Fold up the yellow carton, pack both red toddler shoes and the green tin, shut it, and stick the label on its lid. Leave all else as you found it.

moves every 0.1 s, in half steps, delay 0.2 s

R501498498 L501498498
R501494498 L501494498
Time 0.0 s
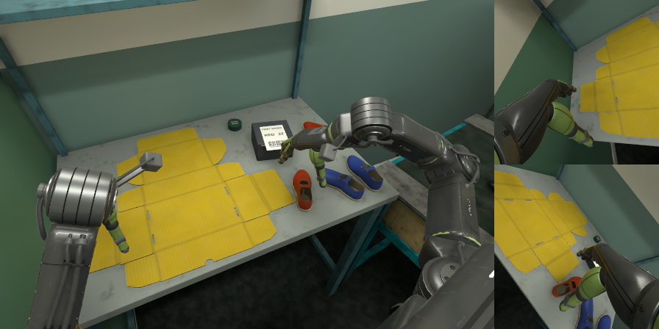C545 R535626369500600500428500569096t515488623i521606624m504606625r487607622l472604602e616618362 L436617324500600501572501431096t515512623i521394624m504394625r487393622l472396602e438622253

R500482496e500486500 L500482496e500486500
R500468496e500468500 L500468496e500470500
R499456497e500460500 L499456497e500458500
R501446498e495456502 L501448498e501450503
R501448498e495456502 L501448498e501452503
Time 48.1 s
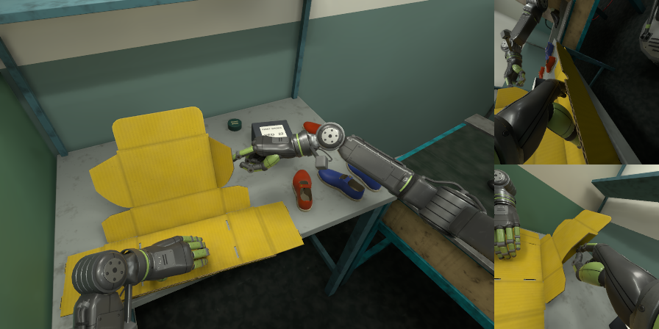C545 R505639376448585486415451518000t533578595i528611621m506540564r490538559l478537555e608627339 L463661325490591541405503470096t515513622i521396625m504394625r487393622l472396602e455644233

R524492426494488487500i503502499
R514498452497490490500
R505498482
R497500497498498499500i502501500
R496500499
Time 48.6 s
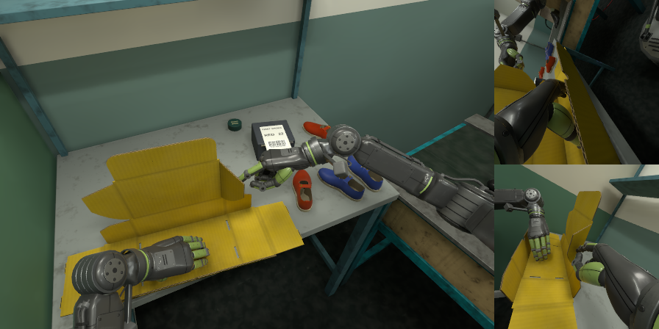C545 R511636359459588478409461513000t533578595i529611621m506540564r490538559l478537555e617625340 L463661325490591541405503470096t514513622i521396625m504394625r487393622l472396602e454644234

Ri502501500
hold
Ri502502499
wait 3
Ri502501499
R496500505502500501500
R487500538505504504500
R479504576508510507500i501500500
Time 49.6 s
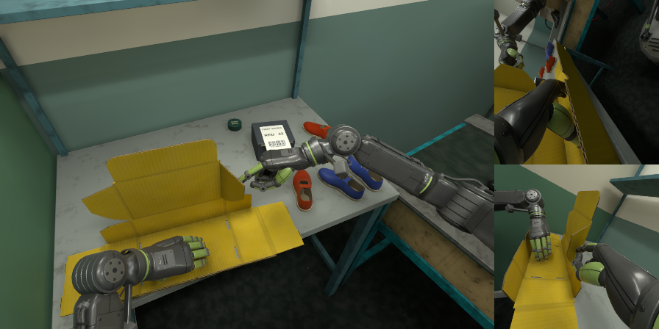C545 R511636359459588477409461513000t533578595i529611621m506540564r490538559l478537555e617625340 L463661325490591541405503470096t515513622i521396625m504394625r487393622l472396602e455644233

R473516592509514510500
R471528592511514511500i500499500
R471542587513514511500i500499500
R472556579513514511500i500499500
R468566561512512509500
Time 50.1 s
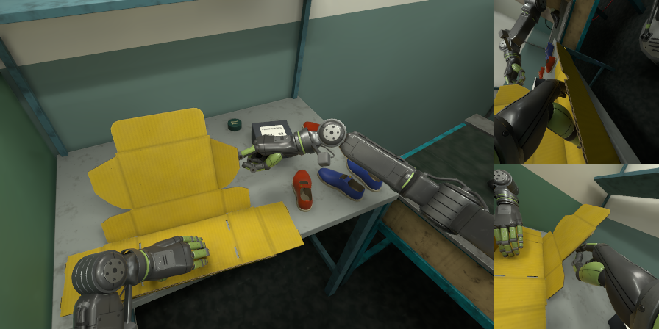C545 R505640380450585487414452518000t533578595i530611621m506540564r490538559l478537555e609626340 L463661325490591541405503470096t514513622i521396625m504394625r487393622l472396602e455644233

R461570539509508505500i500499501
R450568507503500503500 L500526496
R446556479497494501500i499500500
R468514460494494500500i499500500
R501470449493494497500e538506506
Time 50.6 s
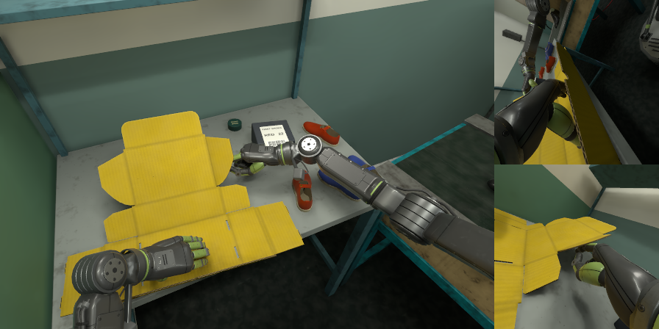C545 R494658390444582494418445519000t533578595i530610622m506540564r490538559l478537555e592630336 L463661325490591541405503470096t515513622i521396625m504394625r487393622l472396602e455644234

R519454441490490494500
R521458435487486491500
R520464433488484487500 L501526496489502500500
R518474430489484485500 L499526497482502497500
R520486426495486481500 L498526499478504496500
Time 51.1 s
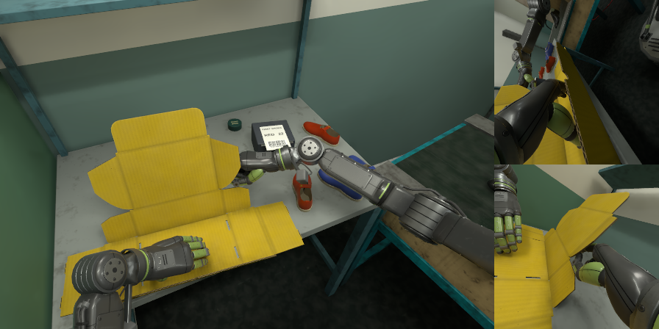C545 R495651375449584481414452517000t533578595i528609622m506540564r490538559l478537555e598630337 L463661325490591541405503470096t514513622i521396625m504394625r487393622l472396602e454644234

R521500424502488477500i501501499 L501524498477504498500
R518512432509492476500t500501499i502501500 L499526497478502496500
R515522444513494477500i502500500 L499526497478502496500
R514528454514496482500e518490505
R511530461513498484500i502497501 L500526494491502501500
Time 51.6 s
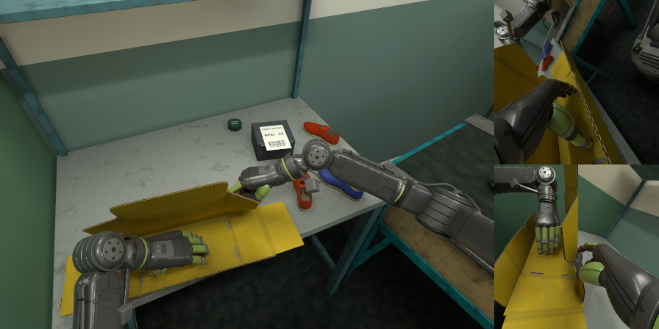C545 R501650356468592478405469508000t533578595i528612621m506540564r490538559l478537555e606628339 L463661326495597525405503470096t515513622i522397625m504394625r487393622l472396602e453641241

R506526472t500499501i503495502
Ri504494502 Li502512503
Ri504493503
R497508497
R492492521497496497500t501498502i504492503 L500526494503502503500i501512503
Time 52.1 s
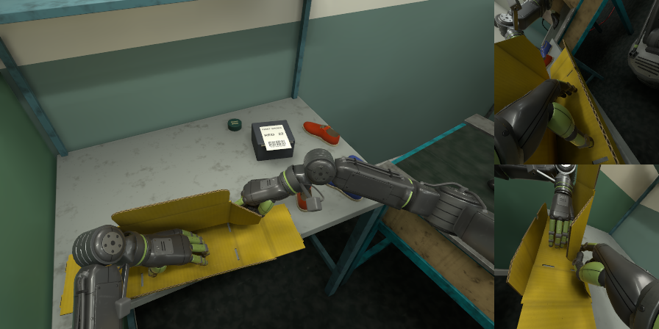C545 R504654351475596484403476507000t532579593i527616619m506540564r490538559l478537555e610627339 L463661326496598522405503470096t515513622i523397625m504394625r487393622l472396602e453639243

R483470549493498502500t501498502i504491503 L500526494510500506500
R480464569493500506500t500500501i502490503 L501526492514500508500i501512502
R479468578494502510500t500501500i500493503 L501526492514500508500
R480484578497502514500i500495502 L500526496509500505500i501512503
R483498577501504515500 Li501513503
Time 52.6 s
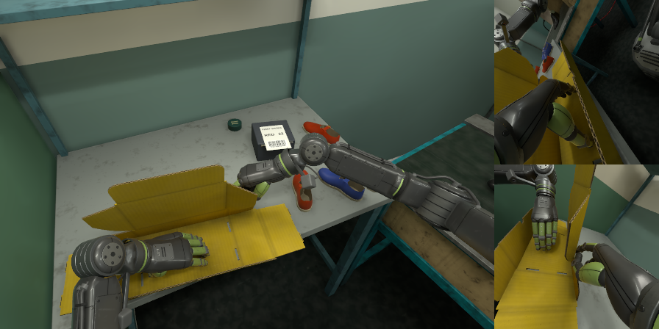C545 R501648361472594480404473508000t533577595i531607622m506540564r490538559l478537555e605624341 L463661325493595532404503471096t514513622i522397625m504394625r487393622l472396602e453641239

R489514573500504511500i500498500
R496522567i498504499 Li501512503
R514520557501500496500i498506498 Li500512503
R537512549504502491500i498506498
R565498542505502482500
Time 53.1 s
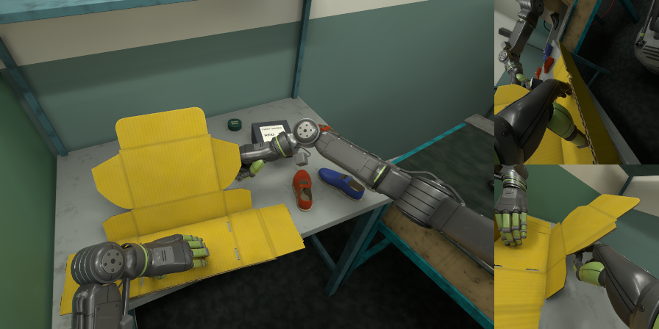C545 R498650380463591479407465510000t533578595i530605623m506540564r490538559l478537555e593622341 L463661325493593535404503471096t514513622i522397625m504394625r487393622l472396602e454642237

R585490535503502475500 L500526500
R582492525500502472500
R565502514498500471500
R540514503493496469500 Li501511502
R518524492489494468500
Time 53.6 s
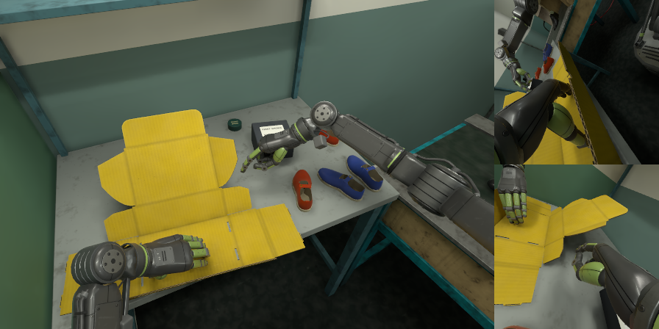C545 R518650389481596481402483511000t533578595i529609621m506540564r490538559l478537555e600616345 L463661325493593535404503472096t514513622i521397625m504394625r487393622l472396602e454642237

R504518491492496477500
R500506496 Li501512503
Li501513503
hold
Li501512503
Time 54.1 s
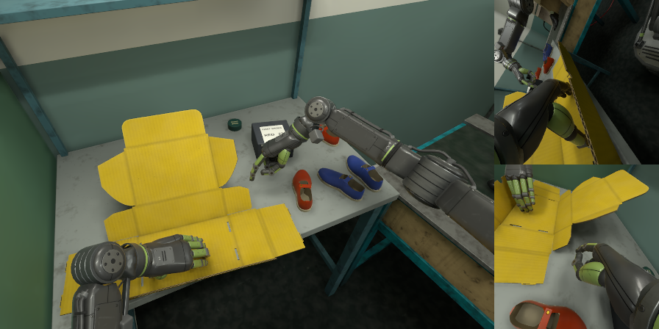C545 R523653388500597475400502509000t533578595i529609621m506540564r490538559l478537555e596611346 L463661325493593535404503472096t514513622i521397625m504394625r487393622l472396602e454642237

hold
R497502501
hold
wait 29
Re494508498
Re490516494
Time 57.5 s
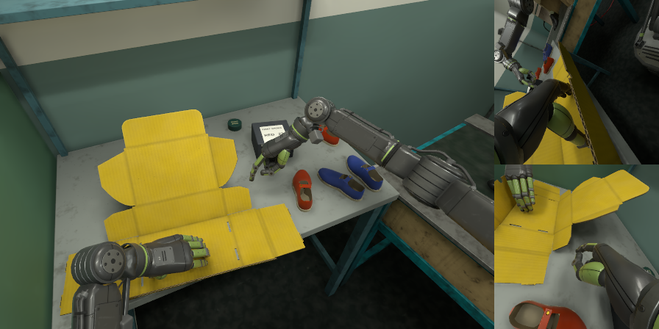C545 R522654388500597475400502509000t533578595i529609621m506540564r490538559l478537555e596611346 L463661325493593535404503472096t514513622i521397625m504394625r487393622l472396602e454642237

hold
Re493510495
hold
hold
hold
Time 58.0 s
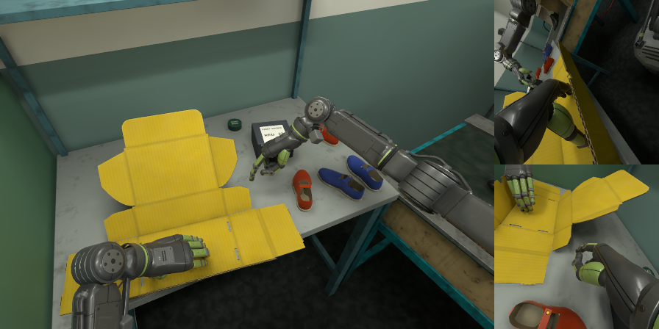C545 R523654388500597475400502509000t533578595i529609621m506540564r490538559l478537555e594614345 L463661325493593535404503472096t514513622i521397625m504394625r487393622l472396602e453642237

hold
R493522480496500500500
R486540458492500505500
R478536453495502518500
R474514458504506529500
R487496446510508530500
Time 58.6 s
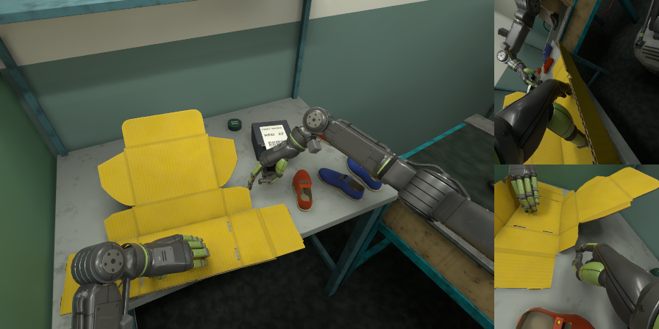C545 R520659382497596471400499509000t533578595i529609621m506540564r490538559l478537555e595618343 L463661325493593535404503472096t514513622i521397625m504394625r487393622l472396602e453642237

R500484427514506525500
R491482417517504517500
R469486419517500511500i501501500
R445492438519498507500i501501500
R428500459519498505500
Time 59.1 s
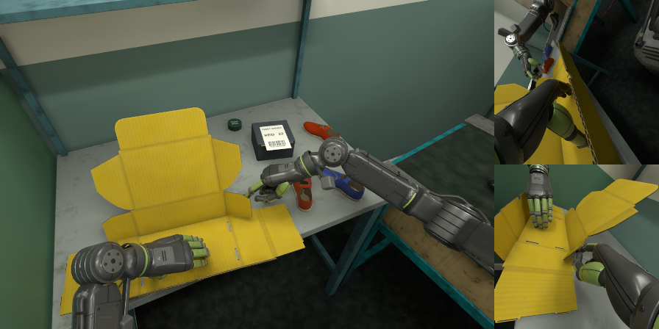C545 R515657365474595485404476513000t533578595i528609621m506540564r490538559l478537555e611633335 L463661325493593535404503472096t514513622i521397625m504394625r487393622l472396602e453642237

R420510484519500505500
R423516505519500505500
R453512510i501502499
R483504506504500501500
hold
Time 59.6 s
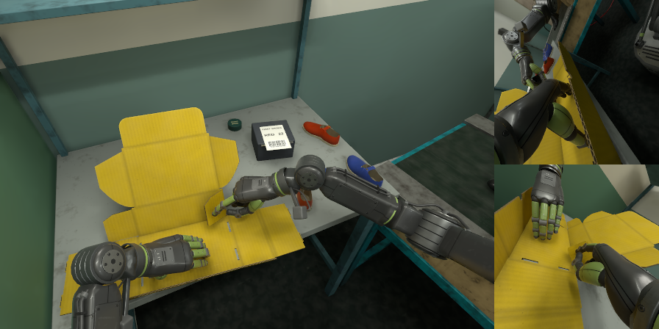C545 R496659359470595501405470507000t533578595i529609622m506540564r490538559l478537555e602637332 L463661325493593535404503472096t514513622i521397625m504394625r487393622l472396602e454642237

R506500500
R534492496493500497500
R565486493482500495500
R580486505481500495500
R583494513482500495500
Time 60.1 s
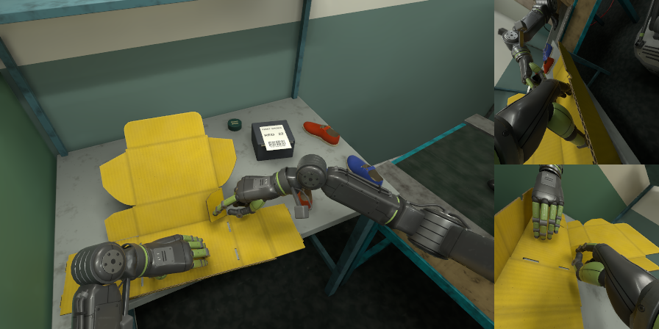C545 R501658359470596498405471508000t533578595i530611621m506540564r490538559l478537555e603637332 L463661325493593535404503472096t514513622i521397625m504394625r487393622l472396602e454642237

R579510490496500499500i499499500
R576522459508500501500
R574520436514500503500
R572514429513500505500
R570506424509500504500
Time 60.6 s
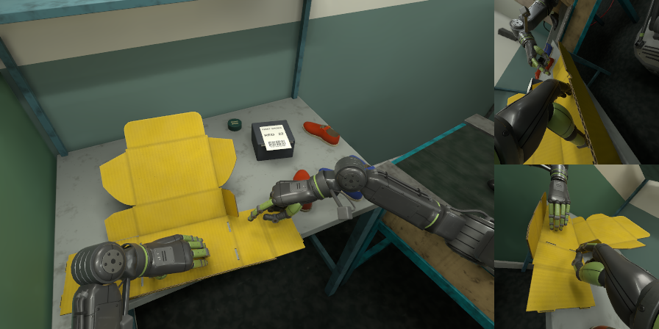C545 R523659353471596495404472509000t533578595i529610621m506540564r490538559l478537555e623638329 L463661325493593535404503472096t514513622i521397625m504394625r487393622l472396602e453642237

R563504419506500500500
R542512418
R518522421500500500500
R479516449
R445502487498498499500
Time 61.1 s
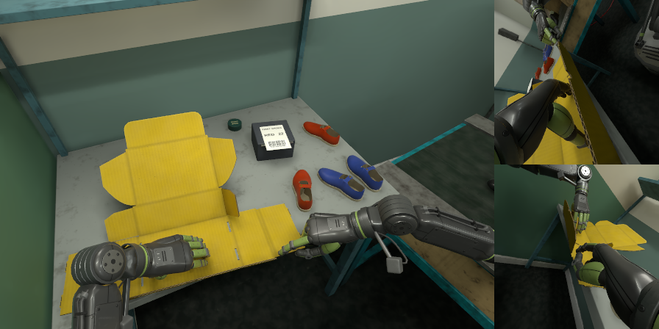C545 R538662331469595502405469507000t533578595i529610621m506540564r490538559l478537555e646638316 L463661325493593535404503472096t514513622i521397625m504394625r487393622l472396602e454642237

R440490533494498498500
R450486562493500497500 Li502511503
R446486563491500496500i500499501
R433490547489500496500
R421494521488500498500
